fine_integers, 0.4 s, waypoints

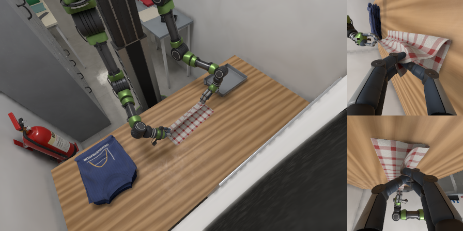R 568 -149 91, -15 61 -78, -94 -33 -7, 0, tips 0 1 142, 12 4 147, -12 1 148. L 517 194 81, 7 -86 -51, -4 50 -86, 0, tips 0 -1 141, 12 -6 148, -12 -4 147. Base. Camera 1013 -329 1049, -46 25 -85, 58 81 -8
56803,-14949,9063,-21486,14805,6933,0,0,91,14194,1151,358,14747,-1152,138,14787,51717,19429,8143,-1077,26918,-15414,0,0,-143,14104,1151,-595,14761,-1151,-387,14694,0,0,0

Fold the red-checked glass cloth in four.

59432,-14578,6342,-21666,15221,6649,90,0,2354,12670,1151,-2177,13228,-1152,-2241,13257,54374,19813,5771,-1312,27522,-14232,45,0,-2288,12640,1152,2011,13229,-1151,1938,13297,-33,-36,-7
